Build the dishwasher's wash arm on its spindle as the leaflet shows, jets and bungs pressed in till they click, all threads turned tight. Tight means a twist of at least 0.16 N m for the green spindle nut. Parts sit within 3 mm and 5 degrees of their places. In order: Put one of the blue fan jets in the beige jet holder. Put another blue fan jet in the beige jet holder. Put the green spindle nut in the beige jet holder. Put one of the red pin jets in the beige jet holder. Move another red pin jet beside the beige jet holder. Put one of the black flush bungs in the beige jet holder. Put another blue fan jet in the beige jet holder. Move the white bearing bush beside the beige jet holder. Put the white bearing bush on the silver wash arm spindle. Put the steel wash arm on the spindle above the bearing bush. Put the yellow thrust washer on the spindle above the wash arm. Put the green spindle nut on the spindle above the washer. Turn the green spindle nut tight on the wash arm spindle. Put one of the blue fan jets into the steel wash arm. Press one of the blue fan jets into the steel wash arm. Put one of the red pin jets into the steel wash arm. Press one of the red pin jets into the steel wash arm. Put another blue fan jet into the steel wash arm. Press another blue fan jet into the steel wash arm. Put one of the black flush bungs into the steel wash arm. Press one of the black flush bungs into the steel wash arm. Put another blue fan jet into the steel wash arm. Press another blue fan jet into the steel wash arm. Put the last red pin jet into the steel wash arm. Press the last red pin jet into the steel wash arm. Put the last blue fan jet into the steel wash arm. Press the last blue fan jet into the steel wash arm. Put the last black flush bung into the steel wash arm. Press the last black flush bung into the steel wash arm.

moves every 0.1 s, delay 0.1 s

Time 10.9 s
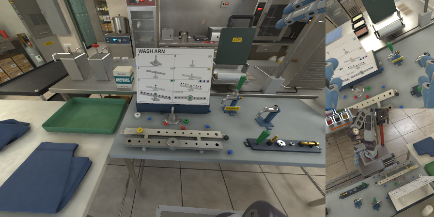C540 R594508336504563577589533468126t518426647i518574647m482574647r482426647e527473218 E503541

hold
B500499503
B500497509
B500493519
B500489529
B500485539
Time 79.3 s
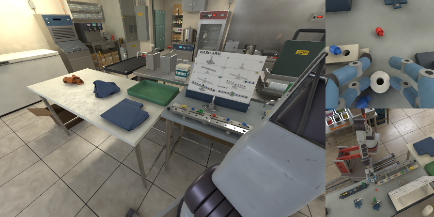C536 R636617353539571559583500444028t518478646i518522646m482523647r482476647e585483300 E469537

hold
Rt500496500i500504500m500492497r500508497
Rt500492500i500508500m500496497r500504497
Rt500489500i500511500m500501498r500499498
Rm500503498r500497498
Rm500504499r500496499
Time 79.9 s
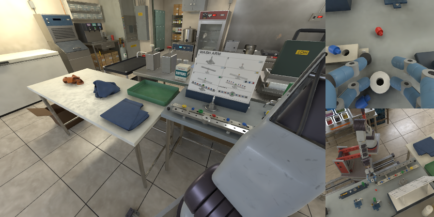C536 R636617353539571558583500444045t518469646i518530646m482525645r482475645e585483300 E469537

Rm500505500r500495500
Rm500506501r500494501
Rm500506502r500494502
R500497500m500502501r500498501
R499492499t500504499i500494499m500495500r500505500
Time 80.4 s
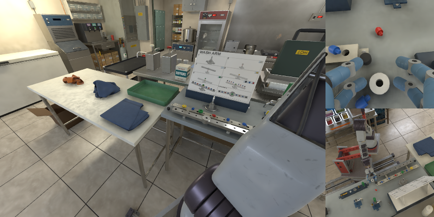C536 R636617353539571558583500444051t518466646i518533646m482532646r482468646e585483300 E469537

R498487497500501500500t500501500i500499500m500499500r500501500
R496484495499501501500t500501500i500498500m500499500r500502500
R495484494498501501500t500505499i500493499m500494499r500506499
R495487493497502502500t500501501i500500501m500501501r500499501
R496492495497502502500
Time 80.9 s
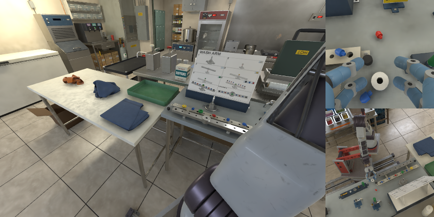C536 R634610351540572557582500443042t518470646i518528646m482528646r482473646e576477295 E469537

Rt500498501r500496501
Ri500502500
hold
hold
R502509503
R503517506
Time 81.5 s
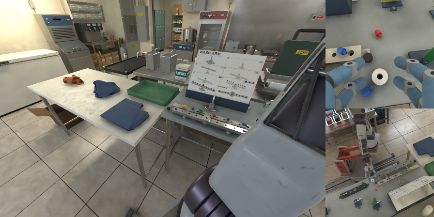C536 R633609350539574555581500442046t518469647i518531647m482530647r482469647e576477295 E469537

R504520507
R504516506
R503512505
R502508503
hold
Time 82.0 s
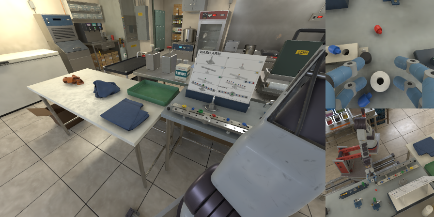C536 R635617353539574554581500442046t518469647i518531647m482530647r482469647e583482301 E469537

hold
hold
Rt500504500i500496500m500496500r500504500
Rt500505500i500495500m500495500r500505500
Rt500505500i500495500m500495500r500505500
Rt500505500i500495500m500495500r500505500
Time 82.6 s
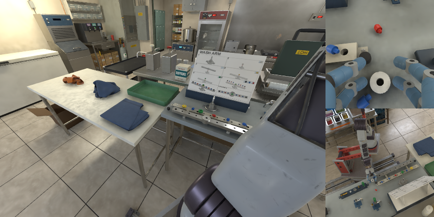C536 R635618353539574554581500442039t518473647i518528647m482527647r482473647e583482301 E469537

Rt500502500i500498500m500499500r500502500
Rt500504499i500494499m500494499r500506499
Rt500507498i500490497m500489497r500511497
hold
Rt500506499i500492498m500489497r500511497
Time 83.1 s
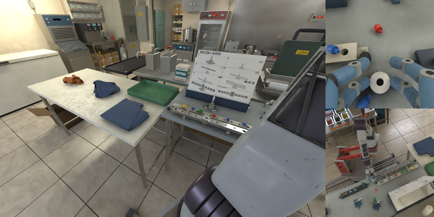C536 R635618353539574554581500442023t518480646i518519645m482523647r482477646e583482301 E469537

Rt500497501i500505502m500499500r500501500
R499495500m500498500
R497487499r500502500
R494476501501500498500t500498501i500503501
R491467506501500495500
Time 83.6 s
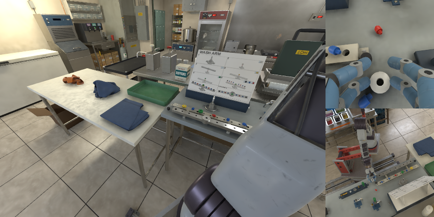C536 R635614353539574555581500442027t518479646i518522646m482524647r482476647e579479298 E469537

R486460513502501492500m500496499r500504500
R482456518502501490500
R478457525502501489500m500495499
R474464533501500491500r500504499
R470477540499500494500r500505499
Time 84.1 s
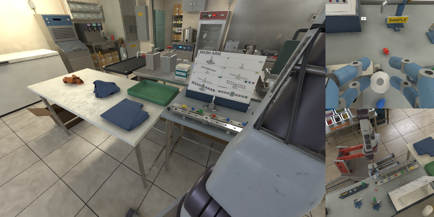C536 R626594362551565556580489441028t518478647i518522647m482524647r482476648e558471292 E469537

R468488545498500498500m500494499
R467496547497500501500r500505498
R467499548497500503500m500494498r500506498
R467500548498501505500m500494498
R467500548499501506500m500493498
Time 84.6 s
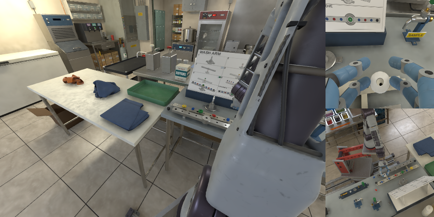C536 R610589385552567553580485441028t518478647i518522647m482523647r482477647e551472301 E469537

R468500548500501508500r500506498
R468500547500501509500m500493498
R470500544501500508500r500507498
R473499539502499506500
R479499531502498505500m500492498
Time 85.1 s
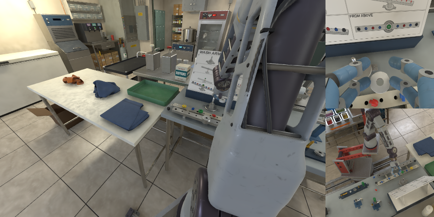C536 R593589409544573552580495440028t518478647i518522647m482523647r482477647e548476313 E469537

R484499523501498504500
R490500515501499503500
R495500507r500508498
Rm500491497
hold
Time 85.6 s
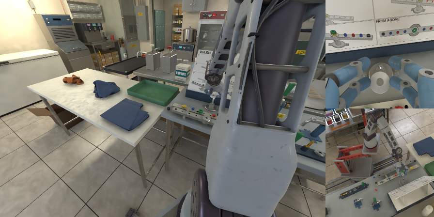C536 R587589417539574554581500441028t518478647i518522647m482523647r482477647e547478316 E469537

hold
R505501506r500509498
R510502511
R513504515
R511503513m500491498
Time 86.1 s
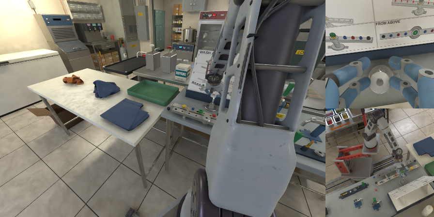C536 R590590420539574554581500441028t518478647i518522647m482523647r482477647e549479319 E469537

R508505510r500510497
R505505506m500490497
R503508503m500490497
R501508501
R500508500
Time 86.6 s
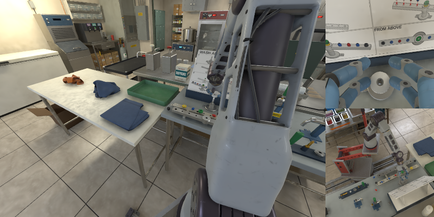C536 R593593424539574554581500442028t518478647i518522647m482523647r482477647e551482323 E469537

R500508500m500489497r500510497
R500510500
R500511500r500511497
R500515500
R500518500
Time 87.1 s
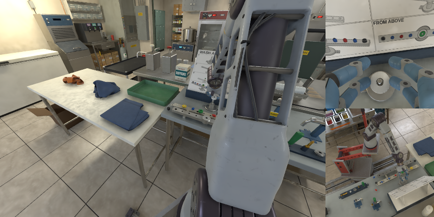C536 R593598424539574554581500441028t518478647i518522647m482523647r482477647e551484327 E469537

R500520500
R500519500m500488497
R499514500
R499510500
R500504500m500488496r500512497
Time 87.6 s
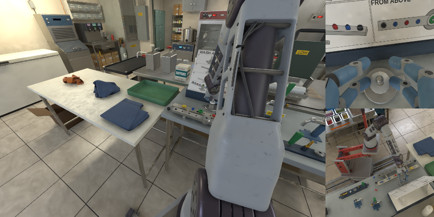C536 R593607424539574554581500441028t518478647i518522647m482523647r482477647e553487332 E469537

hold
hold
hold
Rt500497500i500503500m500491496r500509497
Rt500493500i500507500m500496497r500504498
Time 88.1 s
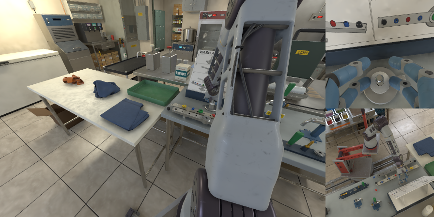C536 R593608424539574554581500441029t518478647i518522647m482523647r482477647e553488332 E469537

Rt500490500i500510500m500500497r500499498
Rt500491500i500509500m500503498r500496498
Rm500505499r500495499
Rm500506500r500494500
Rm500507502r500493501
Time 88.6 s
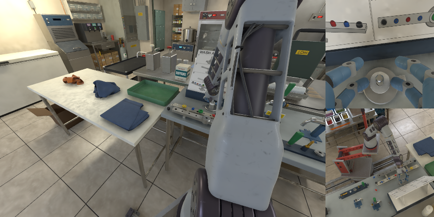C536 R593608424539574554581500441050t518467647i518533647m482527644r482472645e553488332 E469537

Rm500506502
R497497496r500497501
R493492489
R491486486499495500500
R493483488497486501500
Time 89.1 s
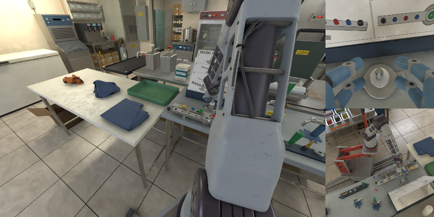C536 R591605421538575555582500443051t518467647i518533647m482533646r482467646e552485328 E469537

R497484493494477501500
R501487497491470500500
R503491500490466499500
R504492501489465499500
R504492503488465497500
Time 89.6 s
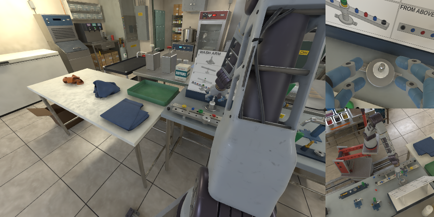C536 R589598419508583555600495492051t518467647i518533647m482533646r482467646e557482321 E469537

R504493503487465495500
R503494504486465494500
R503495504485466493500
R502494504484467492500
R502494505484468491500
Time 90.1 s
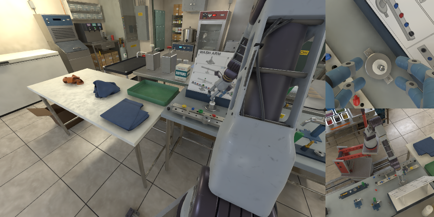C536 R591595420491594532584491553051t518467647i518533647m482533646r482467646e562487327 E469537

R501494506483471491500
R501494506484474490500
R500494505486478491500
R500495504489483493500
R500497503492490495500
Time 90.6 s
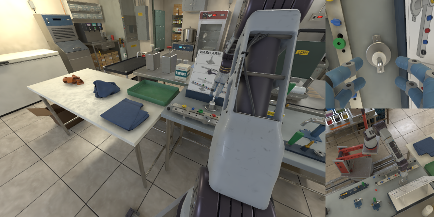C536 R591592422498600504552498585051t518467647i518533647m482533646r482467646e562494338 E469537

hold
R500500500499499499500
hold
hold
hold
R496500493
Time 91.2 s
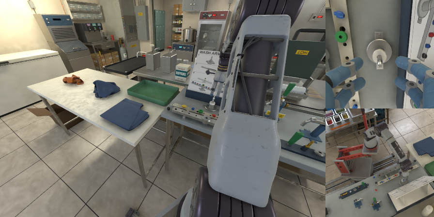C536 R591592422500600500549500587051t518467647i518533647m482533646r482467646e561495339 E469537

R492500486
R487499478
R484500474
R480500467
R478501462
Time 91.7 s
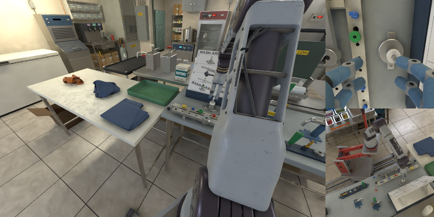C536 R585592411500600500549500587051t518467647i518533647m482533646r482467646e557487330 E469537

R476501458
R476503457
R477511460
R480519465
R485525474
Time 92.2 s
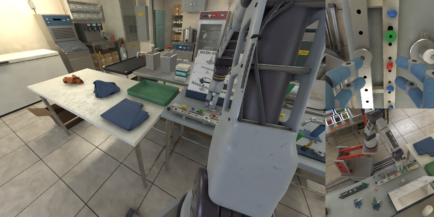C536 R573596390500600500549499587051t518467647i518533647m482533646r482467646e550478316 E469537

R489525482
R493523489
R496518493
R498510496
hold
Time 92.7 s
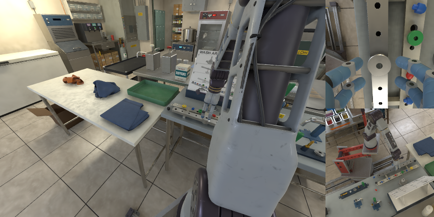C536 R570606384500600500549500587051t518467647i518533647m482533646r482467646e550479318 E469537

hold
hold
R501509501
R502518501
R502522501
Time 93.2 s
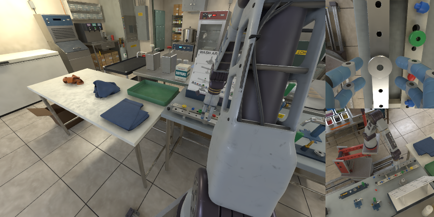C536 R570610384500600500549500587051t518467647i518533647m482533646r482467646e551480320 E469537

R501518500
R500516500
R500512500
R500508500
R500505500
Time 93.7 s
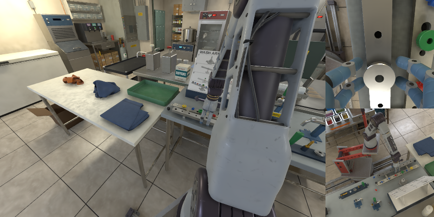C536 R570617384500600500549500587051t518467647i518533647m482533646r482467646e552483325 E469537

hold
hold
Rt500502500i500498500m500499500r500501500
Rt500506500i500495500m500495500r500505500
Rt500509500i500491500m500492500r500508500
Rt500511500i500489500m500489500r500511500
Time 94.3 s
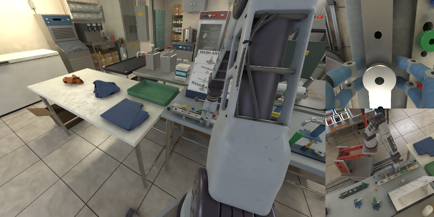C536 R570618384500600500549500587042t518472647i518529647m482530646r482471646e552483325 E469537

Rt500504499i500495499m500496499r500504499
Rt500511496i500485495m500485496r500515496
Rt500520492i500473488m500473489r500527489
Rt500526489i500465483m500466484r500535484
R500498501i500466484
R500491501
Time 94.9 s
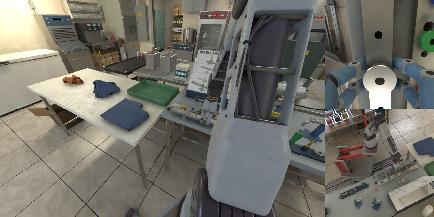C536 R570618384500600500549500587030t518477646i518523645m482523645r482477646e552483325 E469537

R500482501
R502472503
R504465506
R506459510
R509459516
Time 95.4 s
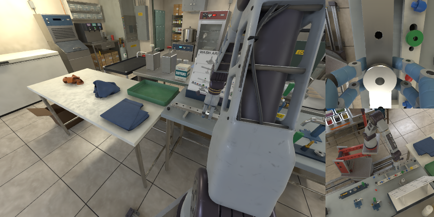C536 R571604387500600500549500587030t518477646i518523645m482523645r482477646e551479318 E469537

R513466524
R517475532
R520486537
R522494539
R522498539500499500500
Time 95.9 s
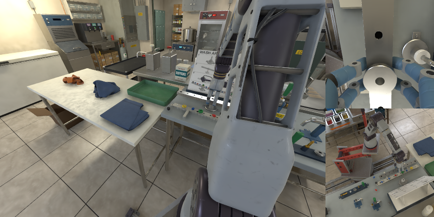C536 R580594403500600500549500587030t518477646i518523645m482523645r482477646e554483325 E469537

R522498539
R520499536
R517499531
R513498524
R510498518
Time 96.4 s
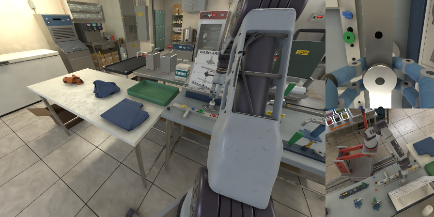C536 R590594420500600500548500588030t518477646i518523645m482523645r482477646e560494338 E469537

R505498510
R502499504
hold
hold
R499501499
R499505499
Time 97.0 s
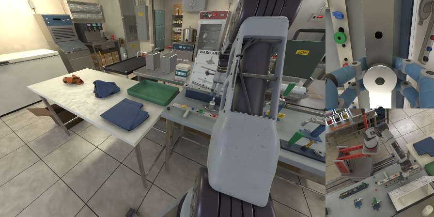C536 R591594423500600500548500588030t518477646i518523645m482523645r482477646e561496340 E469537

R499507499
R500507500
R500506500
R500506500
R500505500
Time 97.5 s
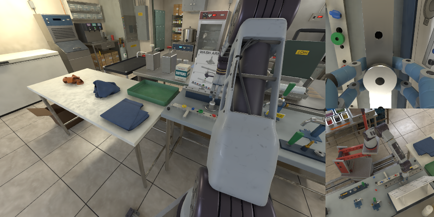C536 R591598423500600500548500588030t518477646i518523645m482523645r482477646e562497341 E469537

R500504500
R500503500
R500504500
hold
R500504500
